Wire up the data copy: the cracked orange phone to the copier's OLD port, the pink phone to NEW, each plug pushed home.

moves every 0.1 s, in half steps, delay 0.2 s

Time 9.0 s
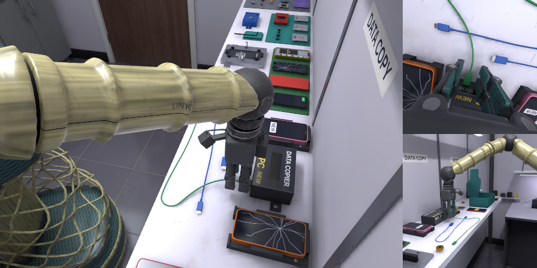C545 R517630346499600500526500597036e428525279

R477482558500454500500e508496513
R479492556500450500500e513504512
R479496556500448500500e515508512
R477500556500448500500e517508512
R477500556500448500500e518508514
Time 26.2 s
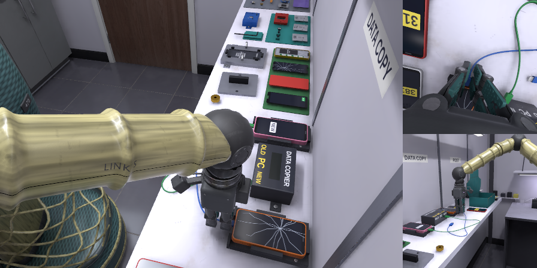C545 R505632321498600500526500597011e412524266

R500500500
hold
R498498502
hold
hold
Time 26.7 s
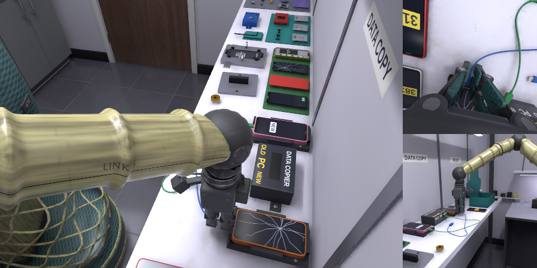C545 R505632321499600500526500597011e412523266

R498498500500500500510
R498498500500500500507
hold
R500500502
R500498502500500500518
R500484504
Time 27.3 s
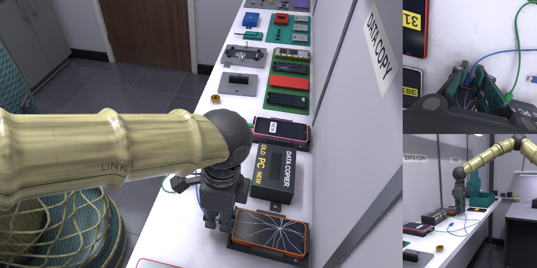C545 R505632321499600500526500597018e411523266

R499468508500504500500
R499462524500516500500e494480513
R499464540500530500500e503470529
R502474547500542500500e509462543
R504486549500552500500e514462552
